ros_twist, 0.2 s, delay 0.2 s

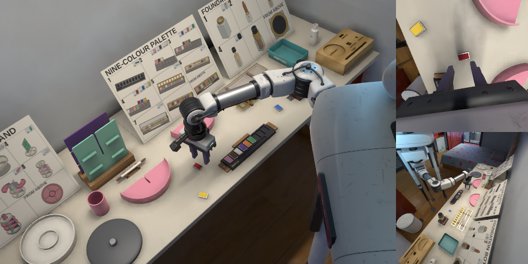R 449 493 826, 0 0 -100, 56 83 0, 39. Base. Camera -369 347 1909, 65 11 -75, 4 -99 -11

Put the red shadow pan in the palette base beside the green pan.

twist: {linear: {x: 0.000, y: 0.003, z: -0.011}, angular: {x: 0.00, y: 0.00, z: 0.00}}
gripper: {position: 0.039}
cmd_vel: {linear: {x: 0.000, y: 0.000}, angular: {z: 0.00}}
